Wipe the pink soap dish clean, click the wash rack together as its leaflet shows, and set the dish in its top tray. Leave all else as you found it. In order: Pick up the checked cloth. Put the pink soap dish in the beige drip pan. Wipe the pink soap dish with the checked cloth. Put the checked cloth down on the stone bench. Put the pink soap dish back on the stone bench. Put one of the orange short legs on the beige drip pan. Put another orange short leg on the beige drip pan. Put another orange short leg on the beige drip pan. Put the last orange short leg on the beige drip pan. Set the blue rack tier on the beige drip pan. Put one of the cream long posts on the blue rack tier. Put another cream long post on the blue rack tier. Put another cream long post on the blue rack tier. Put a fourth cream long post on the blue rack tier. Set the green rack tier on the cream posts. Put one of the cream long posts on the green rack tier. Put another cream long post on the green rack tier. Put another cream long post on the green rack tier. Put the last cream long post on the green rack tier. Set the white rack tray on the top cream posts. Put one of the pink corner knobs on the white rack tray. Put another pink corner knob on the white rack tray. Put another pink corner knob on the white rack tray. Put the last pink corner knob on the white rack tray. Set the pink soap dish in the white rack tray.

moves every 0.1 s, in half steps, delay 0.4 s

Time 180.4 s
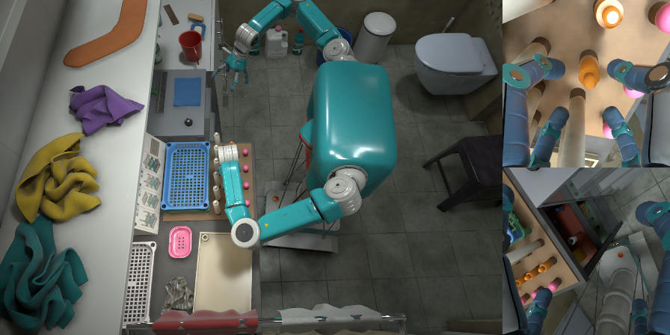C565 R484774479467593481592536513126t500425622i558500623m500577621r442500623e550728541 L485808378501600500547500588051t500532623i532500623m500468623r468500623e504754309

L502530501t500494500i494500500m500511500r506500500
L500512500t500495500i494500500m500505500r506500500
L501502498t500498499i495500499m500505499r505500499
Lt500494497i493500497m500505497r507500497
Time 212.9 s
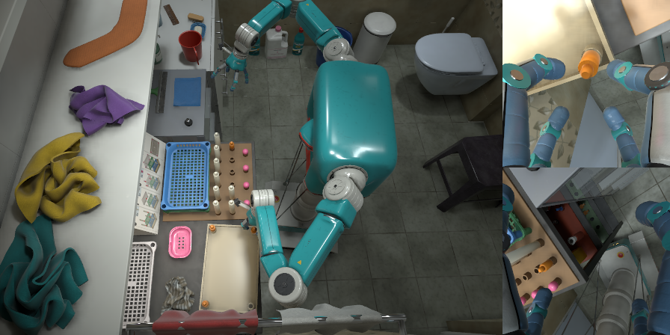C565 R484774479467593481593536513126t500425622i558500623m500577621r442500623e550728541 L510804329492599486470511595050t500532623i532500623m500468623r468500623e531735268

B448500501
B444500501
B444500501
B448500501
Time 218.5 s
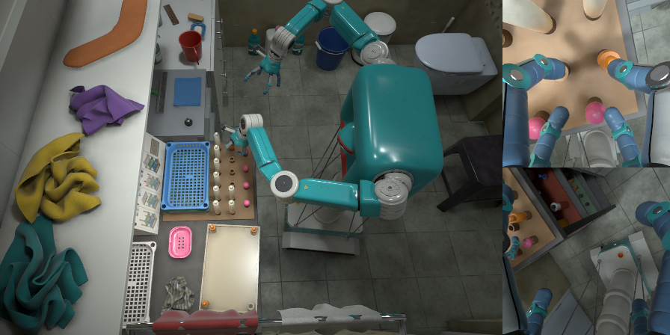C565 R518774476467593482593536513126t500425622i558500623m500577621r442500623e585728538 L488807418469595506451478584051t500532623i532500623m500468623r467500623e535749347

hold
hold
hold
L503514500t500492500i491500500m500509500r508500500
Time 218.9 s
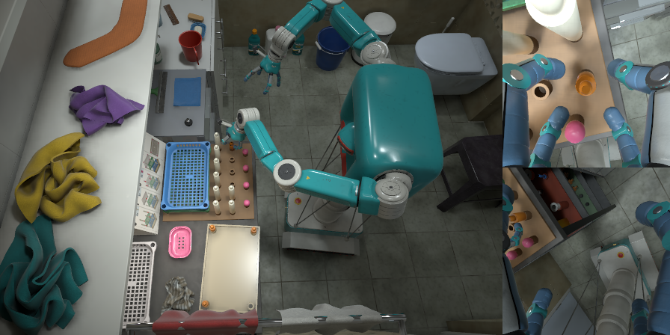C565 R518774476467593481593536513126t500425622i558500623m500577621r442500623e585728538 L485807423467594507450476583051t500532623i532500623m500468623r467500623e537748356

L503532500t500488500i488500500m500513500r512500500
L504544501t500488500i487500500m500513500r512500500
L503546500t500488500i487500500m500513500r512500500
L501532498t500495500i494500500m500507500r510500500
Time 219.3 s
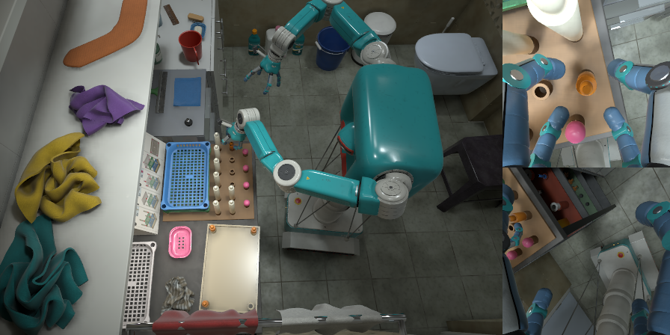C565 R518774476467593481593536513126t500425622i558500623m500577621r442500623e585728538 L485808423466594507450476583051t500532623i532500623m500468624r468500623e537748356

L501512498t500495500i494500499m500506499r505500500
L503502500t500498499r502500499
Lt500493497i490500496m500510496r507500497
Lt500489494i485500492m500515492r513500493
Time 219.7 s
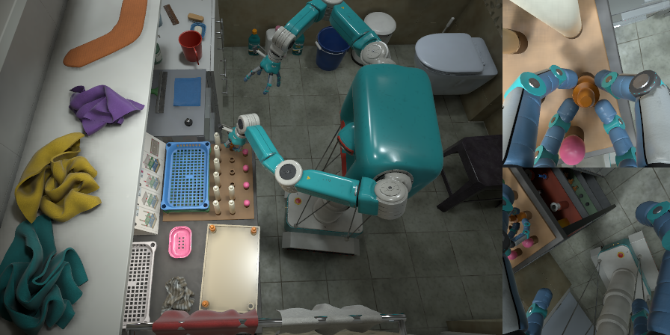C565 R518774476467593481593535513126t500425622i558500623m500577621r442500623e585728538 L485818423467594507450476583021t500517623i517500624m500483624r481500623e539752358

Lt500487493i482500490m500518490r516500491
hold
Lr515500492
Lt500489494
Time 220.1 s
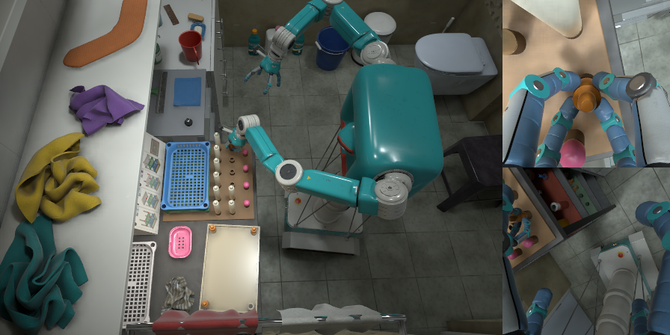C565 R518774476467593481592536513126t500425622i558500623m500577621r442500623e585728538 L485818423466594507451476583018t500516623i516500624m500485624r484500623e540753358

hold
L502494501
R502496501 L503470500
L505446493500498500500t500490496i486500493m500515493r512500494
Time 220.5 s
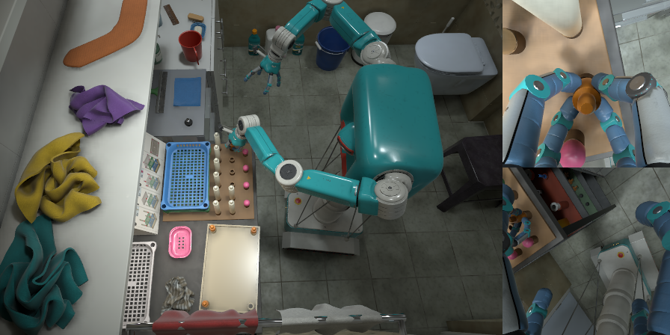C565 R518774476467593481592536513126t500425622i558500623m500577621r442500623e585728538 L485818423466594507451476583017t500516623i515500623m500485623r485500622e540753358

L513444460501486498500t500492496i488500494m500512494r510500495
L526456428501474498500
L532470410501466498500t500491496m500513493
L532476405501464498500t500490495i486501493m500515492r513501494
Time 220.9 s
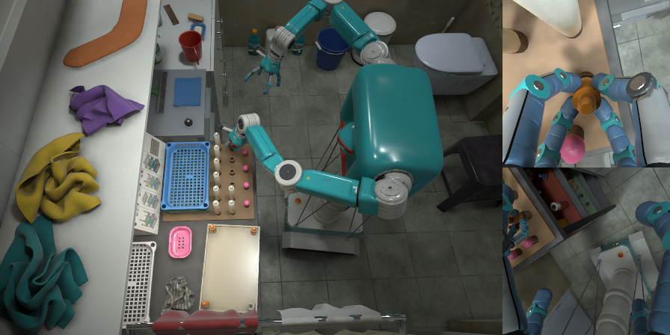C565 R518774476467593481593535514126t500425622i558500623m500577621r442500623e585728538 L485815423466594507450476583017t500516623i515500623m500485623r484500623e539752358

L534478407501464498500t500489495i484501492m500517491r514501493
R503498500 L534478407500464500500t500488494i484501491r515501492e502510418
L533478408500464500500
L532478405501464498500i484501491r515501492
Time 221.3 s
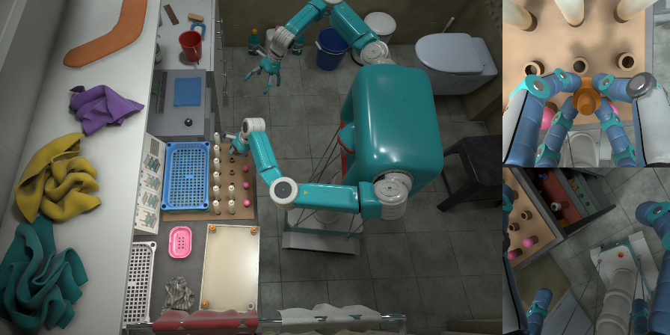C565 R518774476467593481592536514126t500425622i558500623m500577621r442500623e585728538 L490806407466594502435475572017t500516623i515500623m500485623r484500623e534750341

L533480408500464497500r515501492
L533478408500464497500
L533478408501464498500
L533478408501464498500e519478421
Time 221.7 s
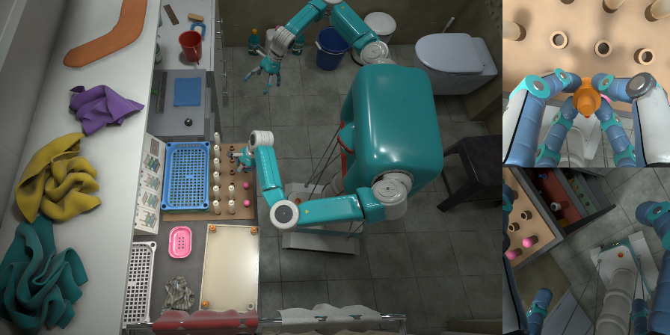C565 R518774476467593481592536514126t500425622i558500623m500577621r442500623e585728538 L497802387467594494418475551017t500515623i515500623m500485623r484500623e534751323

L531480407501464498500e520466426
L528482408500466497500e524458424
L524488407500466497500t500490495i486501493m500515492r512501494e530466430
L520494406501464498500t500492496i488501494m500513493r511501495e537480433
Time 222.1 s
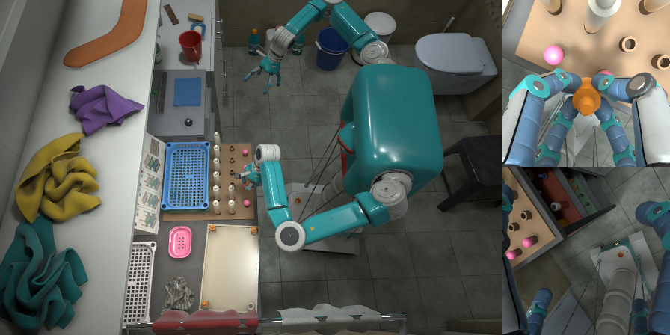C565 R518774476467593481593535514126t500425622i558500623m500577621r442500623e585728538 L504798369470595487408475530017t500515623i515500623m500485623r484500623e537751306

L512500406501464498500i489501495m500513494r510501495
L505506406501464498500i489501495r510501495
L498512406501464498500i489501495r510501495
L495518403501466498500
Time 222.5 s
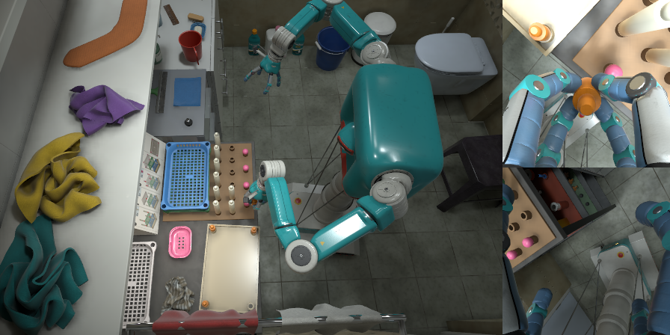C565 R518774476467593481592536514126t500425622i558500623m500577621r442500623e585728538 L510795346477595479403476501017t500515623i515500623m500485623r484500623e543744290

L493520402501466498500
L493522402500464500500
L494520405500464500500
L494520405501466498500
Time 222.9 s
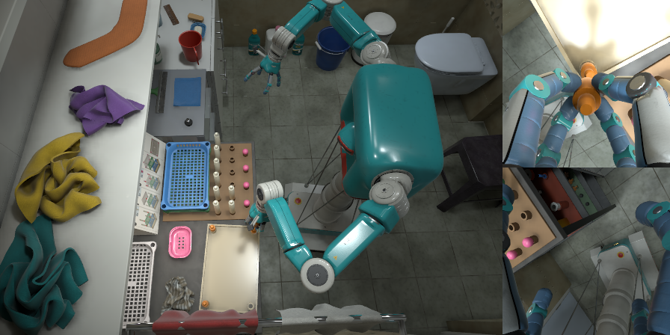C565 R518774476467593481592536514126t500425622i558500623m500577621r442500623e585728538 L511797327483595475405477478017t500516623i515500623m500485623r484500623e553741276

L492520404501466498500
L493520402500464500500
L494520405502466501500
L493522402503466500500
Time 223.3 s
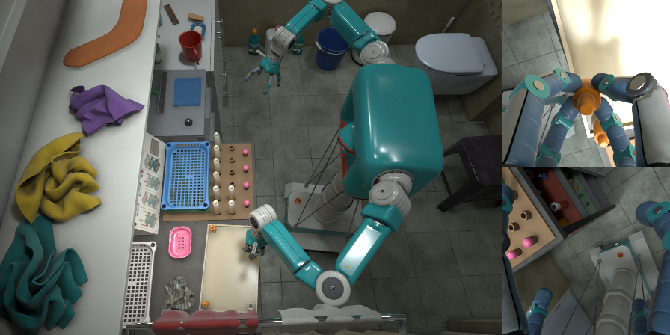C565 R518774476467593481592536514126t500425622i558500623m500577621r442500623e585728538 L510802306491596472414478453017t500516623i515500623m500485623r484500623e562740267

L492522404501466498500
L492520407500466500500
L495516423500472500500
L497510442500478500500
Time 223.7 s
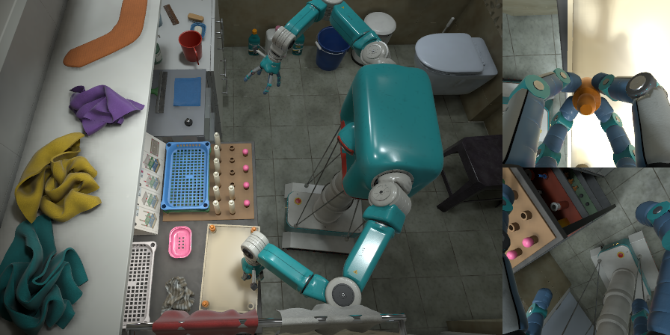C565 R518774476467593481592536514126t500425622i558500623m500577621r442500623e585728538 L508808282500596472432480430017t500516623i515500623m500485623r484500623e569738263

L497504469500488500500
L500500490
hold
hold
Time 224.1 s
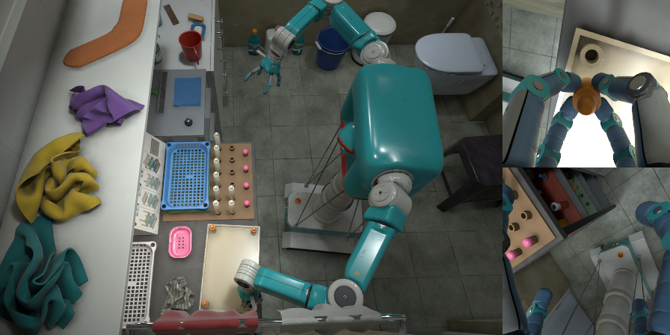C565 R518774476467593481592536514126t500425622i558500623m500577621r442500623e585728538 L507812263507596474450481416017t500516623i515500623m500485623r484500623e571739262

hold
hold
Li489501494r510501495
L501496498i489501494r510501495
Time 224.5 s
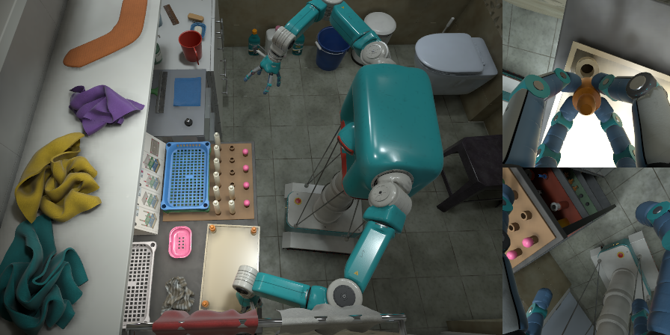C565 R518774476467593481592536514126t500425622i558500623m500577621r442500623e585728538 L506813261508596474453481414017t500516623i515500623m500485623r484500623e570740262

Li489501494r510501495
Li489501495r510501495
L503498500i489501495r510501495
Li489501495r510501495
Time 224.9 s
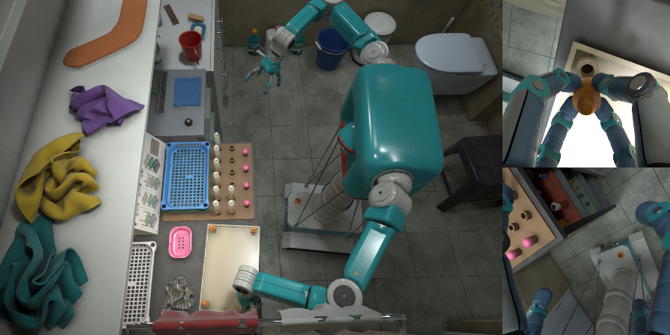C565 R518774476467593481592536514126t500425622i558500623m500577621r442500623e585728538 L506813261508596474452481414017t500516623i515500623m500485623r484500623e570740262

L503500495i489501495r510501496
L502504487i489501495r510501496
L503504485i489501495r510501496
L503500492i489501495r510501495
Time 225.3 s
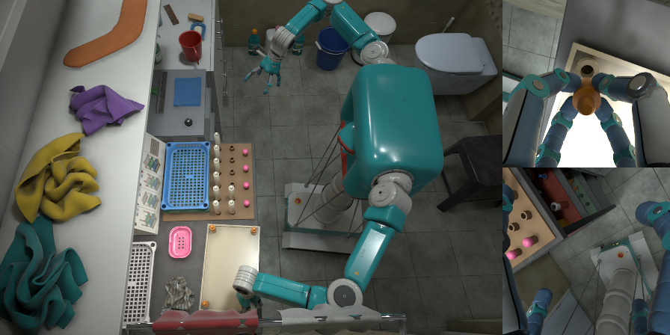C565 R518774476467593481592536514126t500425622i558500623m500577621r442500623e585728538 L506813260508596474452480414017t500516623i515500623m500485623r484500623e570740262

L502502497i489501495r510501495
L500514500i489501495r510501495
L502522501i489501495m501513493r510501495
L502522501i489501495r510501495
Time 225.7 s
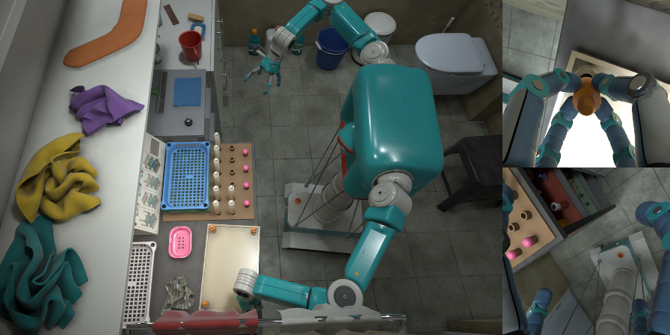C565 R518774476467593481592536514126t500425622i558500623m500577621r442500623e585728538 L507814258508596474452481414017t500516623i515500623m500485624r484500623e571740262

L502520501i489501495r510501495
L500518500i489501495m501513493r510501495
L500520500t500491496i488501495r510501496
L500522500501500498500t500490496i486501494m501515493r511501495
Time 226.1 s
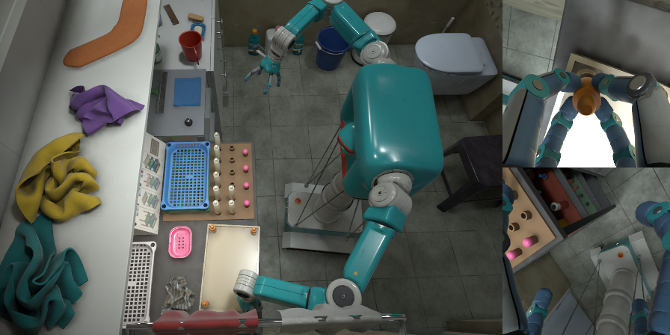C565 R518774476467593481592536514126t500425622i558500623m500577621r442500623e585728538 L507817258508596474452480414017t500516623i515500623m500485623r484500623e570742262

L500522500t500489494i484502492m501516492r512502494
Li483500491m500517492r514500493
L502514501
L502504501t500489495
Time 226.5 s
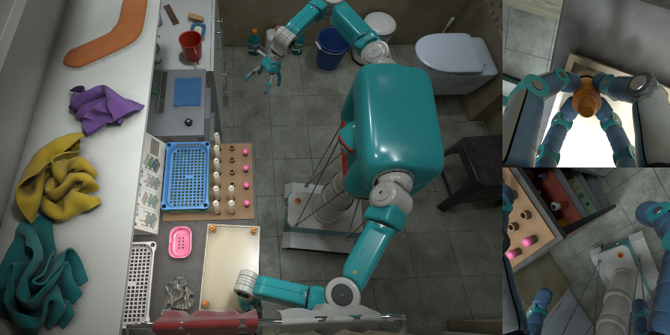C565 R518774476467593481592536514126t500425622i558500623m500577621r442500623e585728538 L507819258508596473453480414017t500516623i515500623m500485622r485500622e570744263

L500500500
L500500500
hold
hold
L502498501t500494497i491500496m500509496r508500496
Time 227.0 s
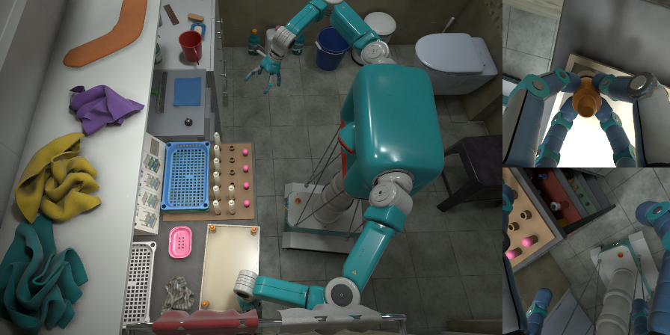C565 R518774476467593481592536514126t500425622i558500623m500577621r442500623e585728538 L507820258508596474453480414016t500516622i515500623m500486622r485500622e570744263

L502496501t500501500i499500500m500501500r501500500
L500496500t500501500i501500500m500499500r499500500
Lt500502500i503500500m500497500r498500500
Lt500503500i503500500m500496500r496500500
Lt500508500i509500499m500491500r491500500
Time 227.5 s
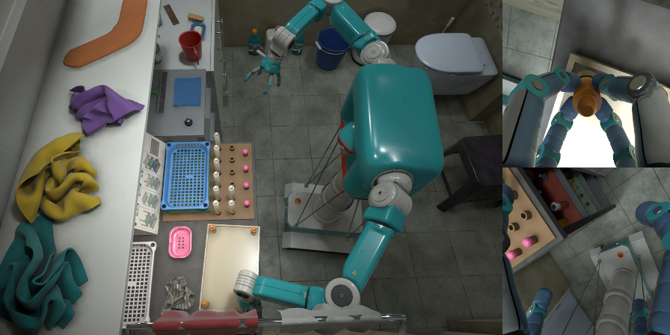C565 R518774476467593481592536514126t500425622i558500623m500577621r442500623e585728538 L507819258508596474452481414017t500516623i515500623m500485623r485500622e570743263

Lt500513500i514500500m500485500r486500501
Li512500500
Lm500492500
hold
Lt500501500r498500500
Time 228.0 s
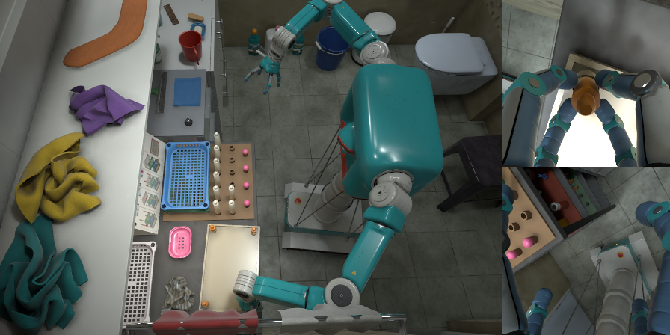C565 R518774476467593481592536514126t500425622i558500623m500577621r442500623e585728538 L507819258508596474452481414027t500521623i520500623m500481623r480500622e570743263

Le504516501
Le509530501
L503498500e510536502
Le511540505
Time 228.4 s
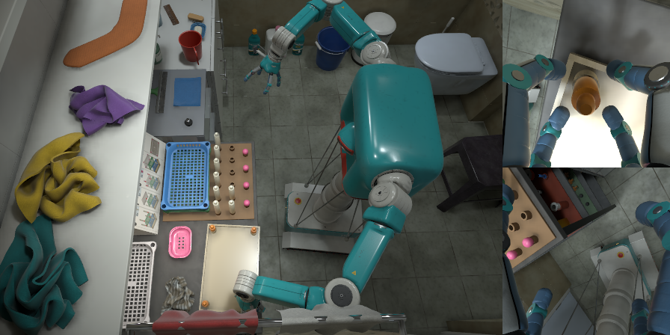C565 R518774476467593481592536514126t500425622i558500623m500577621r442500623e585728538 L507819258508596474452481414049t500531623i531500623m500469623r469500623e570743263

Le511542508
Le510542510
L501498498e509542511
Le507542515
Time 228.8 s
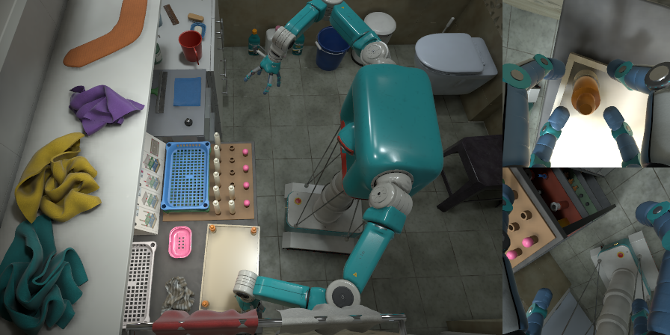C565 R518774476467593481593535514126t500425622i558500623m500577621r442500623e585728538 L507819258508596474452481414050t500532623i532500623m500468623r468500623e571748263

Le506544519
Le505542521
hold
L501496498
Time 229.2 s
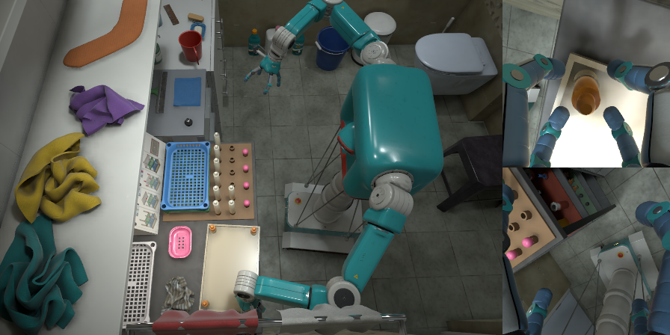C565 R518774476467593481593535514126t500425622i558500623m500577621r442500623e585728538 L507819258508596474452481414050t500532623i532500623m500468623r468500623e573757265

L501496498499500502500
hold
hold
L502468501
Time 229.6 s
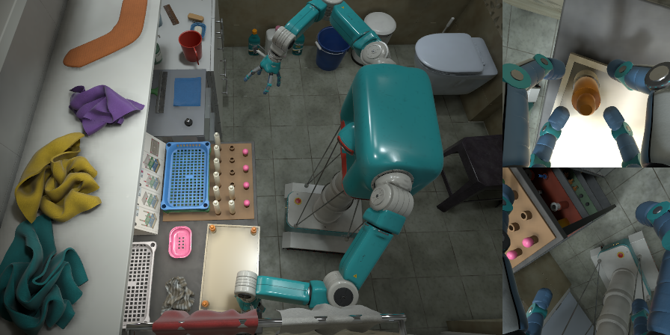C565 R518774476467593481592536514126t500425622i558500623m500577621r442500623e585728538 L507819258509596474452481414050t500532623i532500623m500468623r468500623e574765268

L503442507502500501500
L511442537508500503500e509478484
L518460571515500506500e517478480
L524476591519500508500e522488483
